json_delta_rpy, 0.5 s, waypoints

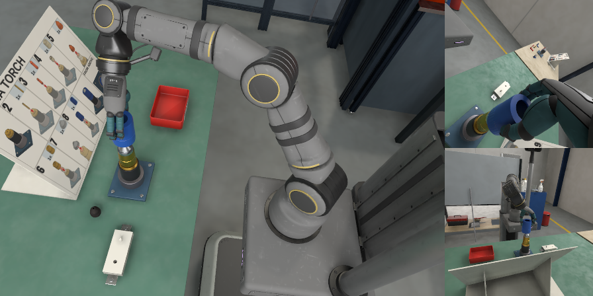R 490 -81 237, 0 0 -100, -4 100 0, 46, tips 13 10 105, 17 69 105, 3 69 105. Base. Camera 304 345 815, -5 -57 -82, -99 -9 12

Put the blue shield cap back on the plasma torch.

{"arm": {"position": {"x": -0.5, "y": 9.3, "z": -41.5}, "rotation": {"roll": 0.2, "pitch": 0.5, "yaw": 24.2}, "grip": 0.39, "thumb": {"thumb_x": 1.0, "thumb_y": 19.4, "thumb_z": -3.2}, "index": {"index_x": -0.1, "index_y": -12.9, "index_z": -1.8}, "middle": {"middle_x": 0.3, "middle_y": -7.3, "middle_z": -1.5}}, "base": {"forward": 0.0, "left": -0.2, "turn_left": 0.0}}
